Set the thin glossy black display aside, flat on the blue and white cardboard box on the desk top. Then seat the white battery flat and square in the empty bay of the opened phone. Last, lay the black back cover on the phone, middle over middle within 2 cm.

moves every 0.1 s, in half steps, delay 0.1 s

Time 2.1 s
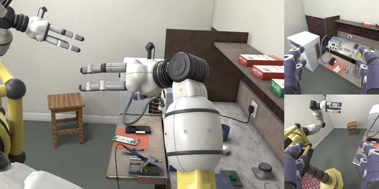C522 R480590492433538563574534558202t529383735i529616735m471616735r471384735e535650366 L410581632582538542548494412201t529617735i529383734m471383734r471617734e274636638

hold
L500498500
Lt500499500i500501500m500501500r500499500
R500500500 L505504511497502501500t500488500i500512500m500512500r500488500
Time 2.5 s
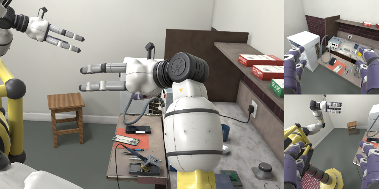C522 R480590492433538563574534558202t529383735i529616735m471616735r471384735e535650367 L410581632582538542548494412201t529617735i529383735m471383735r471617735e274636639

L514508526490504501500t500488500i500512500m500512500r500488500
L526518547482506502500t500490500i500511500m500511500r500489500
L539530564476508503500t500494500i500511500m500511500r500489500
L550540577472508503500t500495500i500511500m500511500r500489500
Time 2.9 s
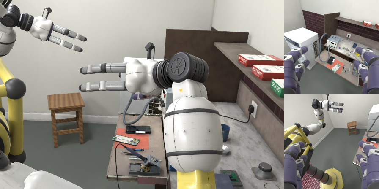C522 R480590492433538563574534558202t529383735i529616735m471616735r471384735e535650367 L416585640583544534544485412176t529602735i529400735m471400735r471600735e276639638

L558550582469506503500t500494500i500511500m500511500r500489500
L562558580471500504500t500493500i500511500m500511500r500489500
L565562572473496504500t500492500i500510500m500510500r500490500e537510510
L567568562478492504500t500492500i500504500m500504500r500496500e548514511
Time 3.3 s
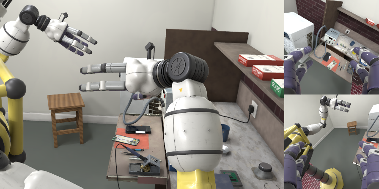C522 R480590492433539563574534558202t529383735i529616735m471616735r471384735e535650367 L429597656581555520543467416153t529593735i529414735m471414735r471586735e282639640

L570574554481488507500t500492500i500503500m500503500r500497500e555516511
L571576545484482509500t500500501i500506500m500506500r500494500
L570580535486478510500t500490501i500522500m500522500r500478500
L572586529491474513500t500498499i500503500m500503500r500497500
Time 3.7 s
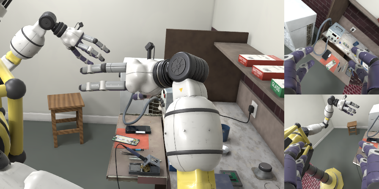C522 R480590492433539563574534558202t529383735i529616735m471616735r471384735e535650367 L443614666575563519554459426136t529586736i529424735m471424735r471576735e296642643

L574588523496470514500t500498499i500493500m500493500r500507500
L576588512497468515500t500502499
L574590504499466516500
L572590500502464518500
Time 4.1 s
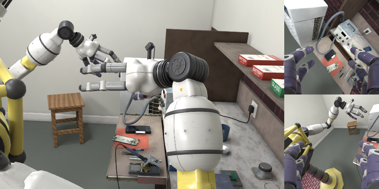C522 R480590492433539563574534558202t529383735i529616735m471616735r471384735e535650367 L458633670562573531572463442140t529584735i529418735m471418735r471582735e315647643

L570588496504464519500
L572588493505464521500
L575592492505464521500
L574592494504466519500e620514472
